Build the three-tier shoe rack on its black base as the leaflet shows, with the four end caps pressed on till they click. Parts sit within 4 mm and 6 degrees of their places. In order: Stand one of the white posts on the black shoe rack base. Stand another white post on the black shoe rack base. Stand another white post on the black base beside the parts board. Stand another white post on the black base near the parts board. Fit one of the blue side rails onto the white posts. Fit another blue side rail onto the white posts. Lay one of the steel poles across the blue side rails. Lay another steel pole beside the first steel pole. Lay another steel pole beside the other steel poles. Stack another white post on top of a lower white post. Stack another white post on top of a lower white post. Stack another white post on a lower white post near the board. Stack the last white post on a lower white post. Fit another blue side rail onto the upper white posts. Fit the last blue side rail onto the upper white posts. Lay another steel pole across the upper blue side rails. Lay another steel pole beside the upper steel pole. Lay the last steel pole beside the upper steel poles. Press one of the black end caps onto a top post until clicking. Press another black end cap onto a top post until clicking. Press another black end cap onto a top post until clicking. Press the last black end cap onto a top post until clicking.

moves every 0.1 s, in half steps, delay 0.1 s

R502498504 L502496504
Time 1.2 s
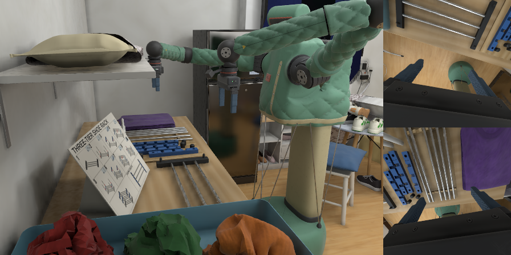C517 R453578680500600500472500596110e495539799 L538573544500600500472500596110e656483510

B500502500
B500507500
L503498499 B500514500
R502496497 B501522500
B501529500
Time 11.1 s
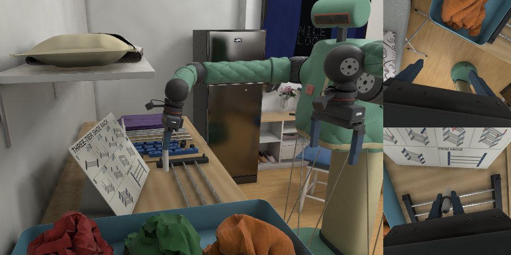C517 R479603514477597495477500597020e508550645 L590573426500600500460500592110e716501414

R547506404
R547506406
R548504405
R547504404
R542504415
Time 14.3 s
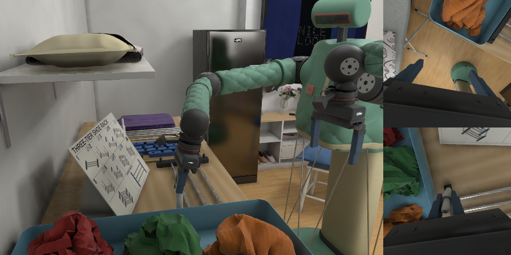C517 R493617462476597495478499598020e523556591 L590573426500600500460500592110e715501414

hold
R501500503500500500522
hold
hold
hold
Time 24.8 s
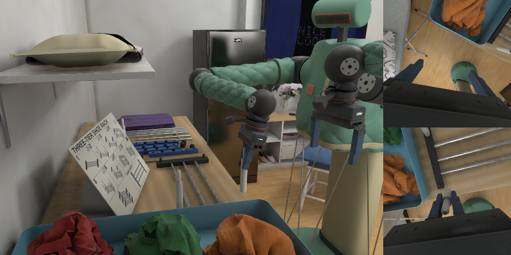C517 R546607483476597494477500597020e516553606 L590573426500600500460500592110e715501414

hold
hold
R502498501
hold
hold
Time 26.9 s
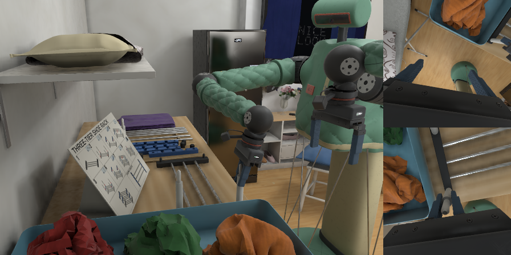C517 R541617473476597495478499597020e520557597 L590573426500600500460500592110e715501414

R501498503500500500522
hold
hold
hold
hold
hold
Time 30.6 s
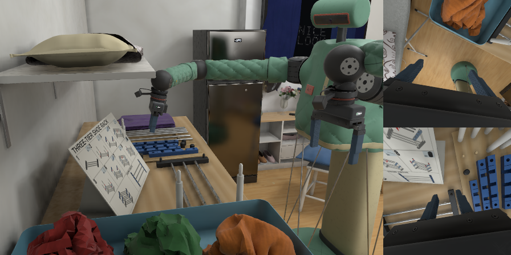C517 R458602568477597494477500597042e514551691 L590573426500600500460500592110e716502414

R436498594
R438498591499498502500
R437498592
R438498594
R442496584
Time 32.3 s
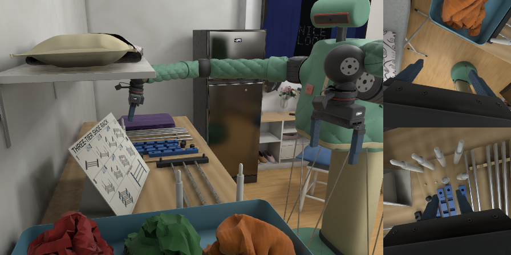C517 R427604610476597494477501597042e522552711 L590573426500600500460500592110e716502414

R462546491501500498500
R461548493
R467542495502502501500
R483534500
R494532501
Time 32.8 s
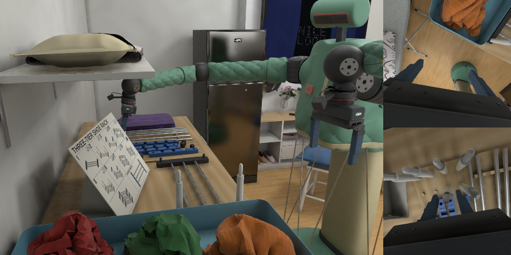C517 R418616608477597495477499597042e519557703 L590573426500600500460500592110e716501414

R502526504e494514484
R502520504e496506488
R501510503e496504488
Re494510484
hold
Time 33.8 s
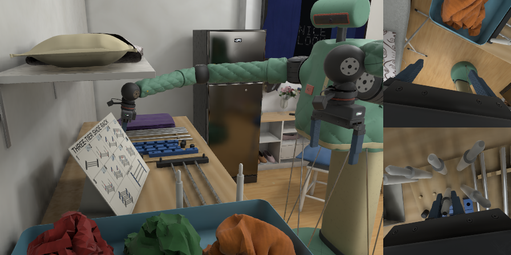C517 R418621608477597495477500597020e518559702 L590573426500600500460500592110e716502414

hold
hold
R502498501
hold
hold
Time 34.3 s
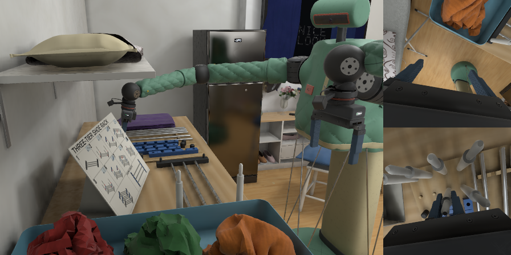C517 R418621608476597495477500597020e519559703 L590573426500600500460500592110e716502414

R501486503
R501474503
R503460502
R508454498
R524454490
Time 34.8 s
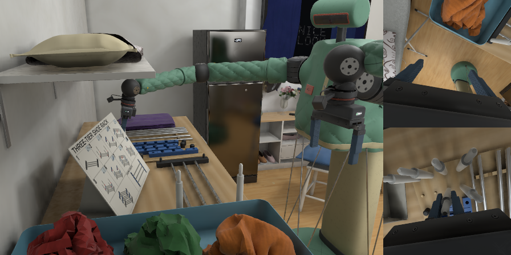C517 R418615608476597495477500597020e519557703 L590573426500600500460500592110e716502414

R542460478
R564466466
R582476459
R591486456
R595494454
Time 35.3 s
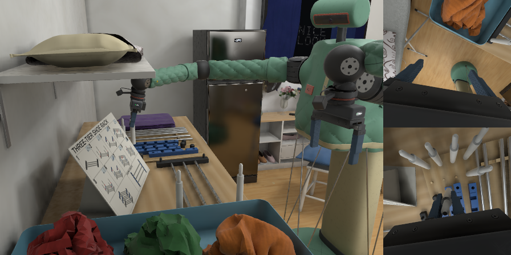C517 R434607599476597495477500597020e520553706 L590573426500600500460500592110e716502414

R592498454
R595498454e495498489
R594498455
R591498456
R582498459
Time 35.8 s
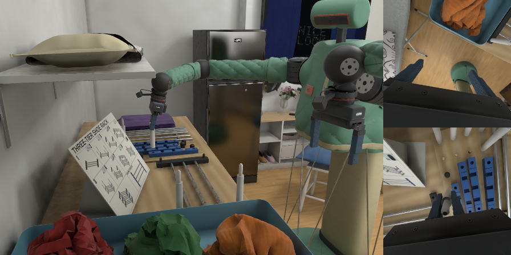C517 R461607584476597495478500597020e519553706 L590573426500600500460500592110e716502414

R568500469
R548498480
R528498488
R513498495
hold
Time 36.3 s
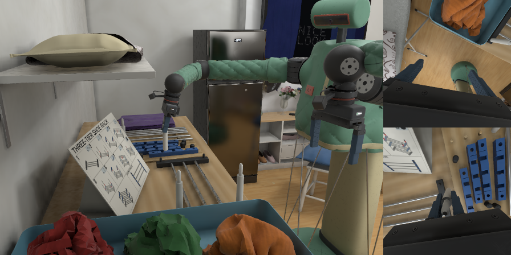C517 R472607578476597495478500597020e519553704 L590573426500600500460500592110e716502414

hold
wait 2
R497496493
R491498484
R485502473
R479508464
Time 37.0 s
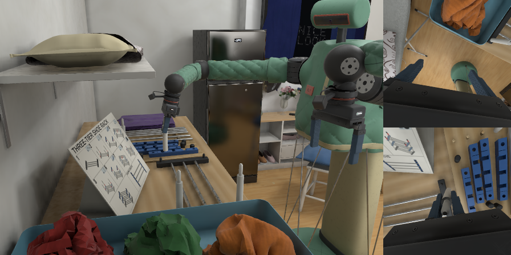C517 R471607576476597495477500597020e517553700 L590573426500600500460500592110e716502414

R480516465500498500500
R487520477
R495522489
R500520500
R502520504
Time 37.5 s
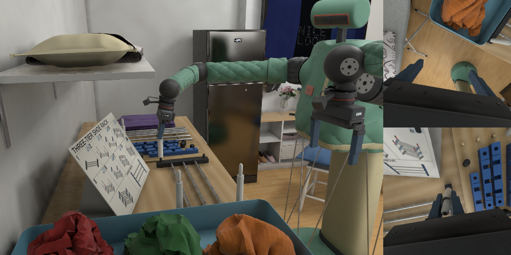C517 R467613569477597495477500597020e515556694 L590573426500600500460500592110e716502414

R502520501
R502518501
R502512501
R501506503
R501500503498500499500
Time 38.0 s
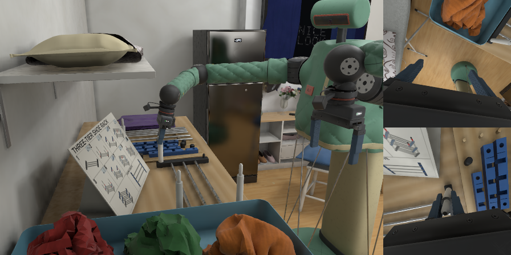C517 R467618569476597495477500597020e515558693 L590573426500600500460500592110e716502414

hold
hold
R503500502500500500522
hold
hold
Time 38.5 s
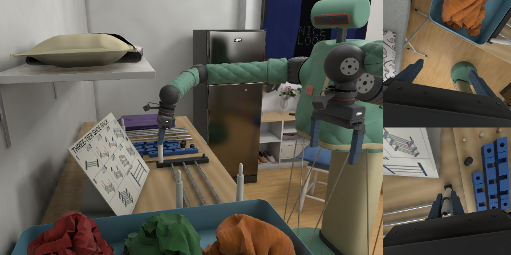C517 R467618569476597495477500597020e515558693 L590573426500600500460500592110e716502414

hold
hold
R501496503
hold
hold
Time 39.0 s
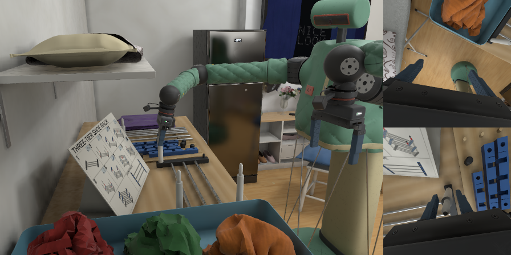C517 R467618569477597494477500597042e515559693 L590573426500600500460500592110e716502414

hold
hold
hold
hold
hold
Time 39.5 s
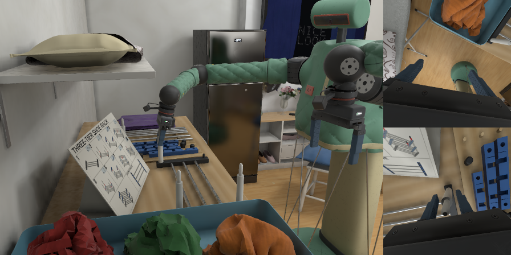C517 R467618569477597494477500597042e515559694 L590573426500600500460500592110e716502414

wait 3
R502488501
R499476502
R493464500
R481456499
R461454500
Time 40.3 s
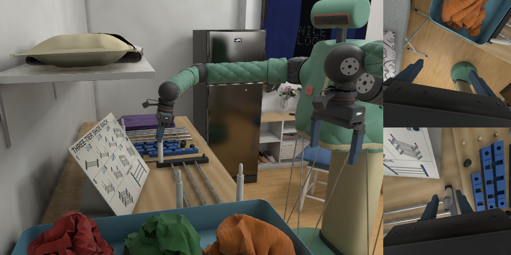C517 R466613568477597494477500597042e515557693 L590573426500600500460500592110e716502414

R447456507
R440464524
R437470546
R441478569
R443484582e510492531
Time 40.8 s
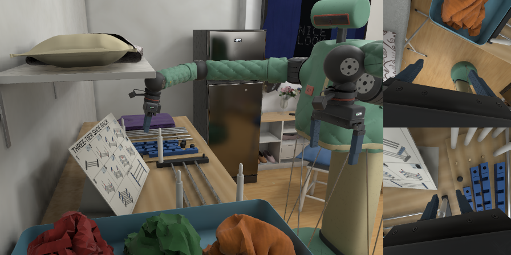C517 R450604575477597494477500597042e515552693 L590573426500600500460500592110e716502414

R447490592
R450494594
R453500594
R456498593
R456498596
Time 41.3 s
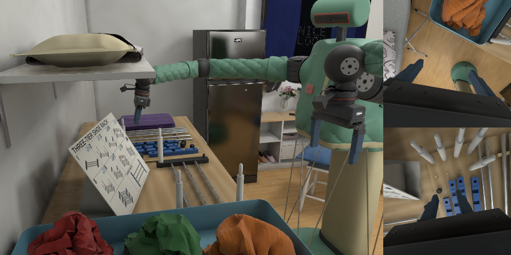C517 R435602602477597494477500597042e521551709 L590573426500600500460500592110e716501413

R457498594
R463496582
R469496571499502502500
R479498549
R488498528
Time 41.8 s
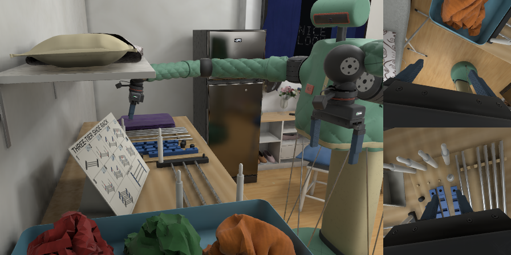C517 R426602621477597494477501597042e525552717 L590573426500600500460500592110e716501413

R495498514
hold
R502498504
hold
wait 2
R497506501
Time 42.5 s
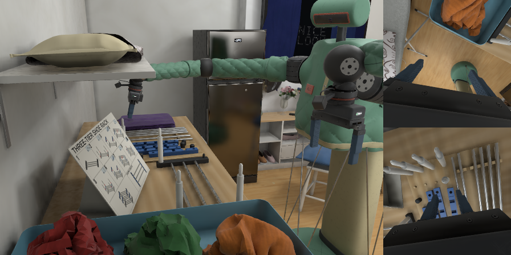C517 R425602624476597494477500597042e526552719 L590573426500600500460500592110e716501413

R489518498
R475534495
R463546494502500501500
R462546491
R470538494
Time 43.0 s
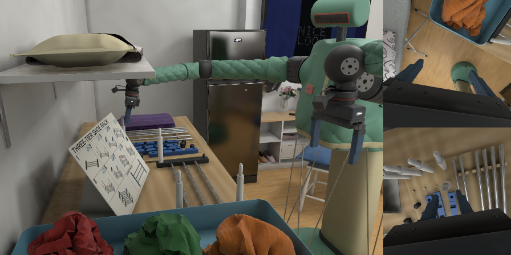C517 R420610622477597495477500597042e523555714 L590573426500600500460500592110e716501413

R484534499
R496532502e490514479
R501526503e492512483
R501518503e495510487
R501510503
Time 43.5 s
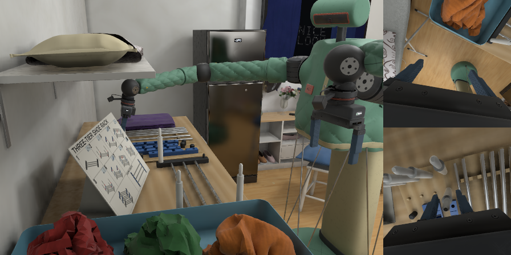C517 R415620621476597495477499597042e522558710 L590572426500600500460500592110e716502414

R501502503
hold
R503498502500500500460
R503496502500500500460
R501496503500500500460
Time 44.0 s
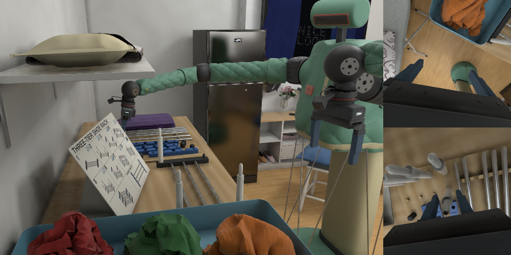C517 R415621621476597495477499597042e522558710 L590573426500600500460500592110e716502414

R501498503500500500461
hold
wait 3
R502488504
R503476502
R504460501
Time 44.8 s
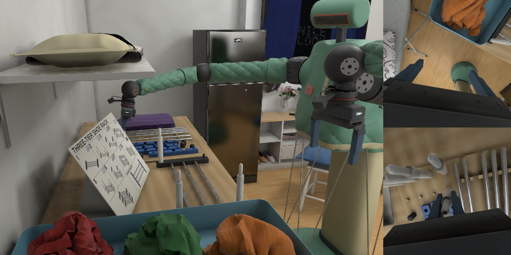C517 R415621621476597495477499597020e522558710 L590573426500600500460500592110e716502414

R510452500
R528450495
R550456488
R574468480
R592476476
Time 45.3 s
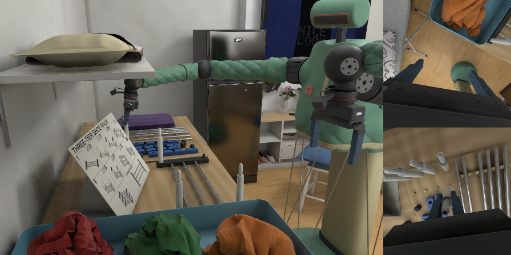C517 R423609619476597495477499597020e524553715 L590573426500600500460500592110e716502414

R600484474
R604490472
R603496474
R607498471
R604500472e506502509
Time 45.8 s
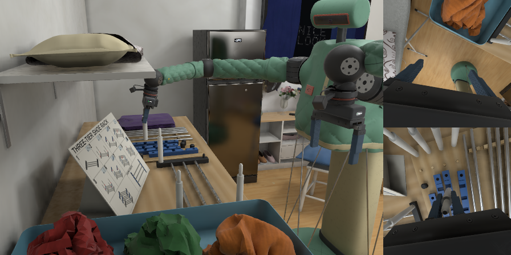C517 R450606611475597495477499597020e529553723 L590573426500600500460500592110e716502414

R604500472e504498508
R606500473
R605502475
R605498470
R604500472
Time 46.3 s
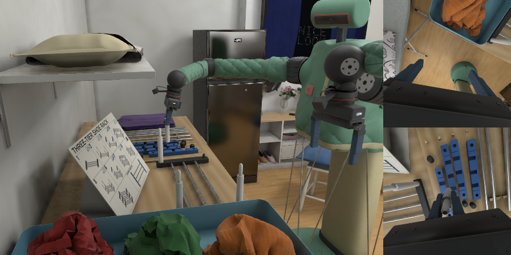C517 R475606603476597495477499597020e530553726 L590573426500600500460500592110e716502414

R606500473
R603500474e490502483
R604500472e486498478
R604500472
R589502476
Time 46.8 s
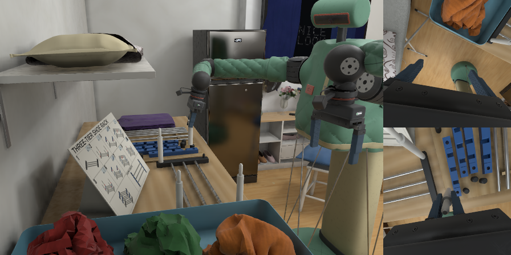C517 R506607594476597495477499597020e528553722 L590573426500600500460500592110e715502413

R577500480
R552500487
R531498494
R516498499
hold
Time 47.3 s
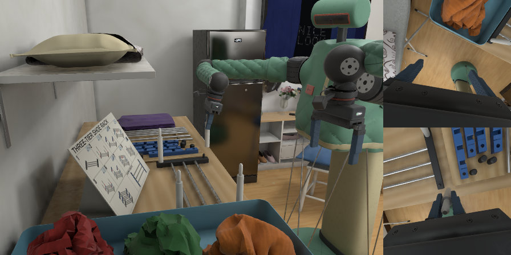C517 R521607590476597495477499597020e526554718 L590573426500600500460500592110e715502413

hold
hold
hold
R498498496
R493498485
R483502471498498499500
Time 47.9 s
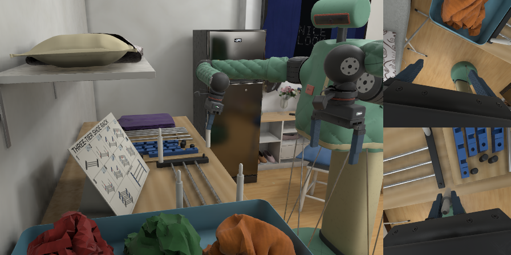C517 R520607588476597495477499597020e525554716 L590573426500600500460500592110e715502413

R478506461
R480514465
R487520477
R494520491
R500520500
